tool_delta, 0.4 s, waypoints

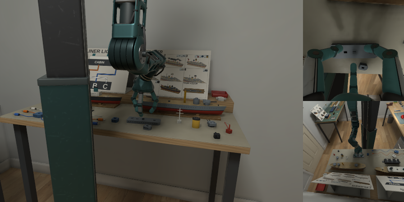R -32 271 843, 1 100 0, 76 0 -65, 60, tips 0 -38 152, 33 19 152, -33 19 152. Base. Camera 322, 1 26 97, 100 -2 0

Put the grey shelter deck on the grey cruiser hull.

R500500506500500500515t500490500i508504500m492505500 B500500500
